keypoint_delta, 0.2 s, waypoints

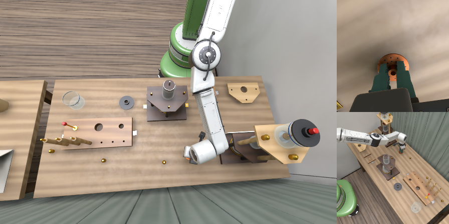R 169 803 33, 0 100 0, -98 0 20, 15. Base. Camera 1541, 6 95 31, 100 -7 0

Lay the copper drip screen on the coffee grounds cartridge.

R497475505486501503515501497 B500500500
